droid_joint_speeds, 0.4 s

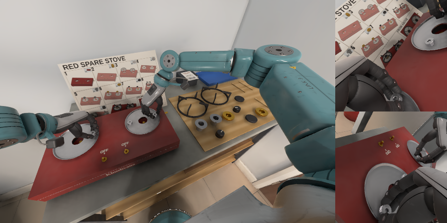R joints 108 37 -99 91 120 -62 -50, 511 -109 916, 0 -8 -100, -11 99 -8, 11, tips 13 33 124, 24 58 125, 6 59 125. L joints 121 52 -116 123 62 -44 59, 510 141 915, 2 -10 -99, -88 47 -7, 10, tips 16 -34 124, 24 -58 126, 6 -60 125. Torso joints 221. Base. Head -23 46. Camera 179 -31 1275, 64 -27 -72, -39 -92 0

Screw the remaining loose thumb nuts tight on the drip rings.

[0.41, 0.16, -0.50, 0.62, -0.84, 0.71, 1.81, 1.00, 0.000, 0.000, 0.000, 0.000, 0.000, 0.000, 0.000, 0.000, 0.000, -0.03, 0.03, -0.05, -0.43, 1.65, 0.43, -2.54, 1.00, 0.000, 0.000, 0.000, 0.000, 0.000, 0.000, 0.000, 0.000, 0.000, 0.001, 0.000, 0.000, 0.000, 0.00, 0.00]
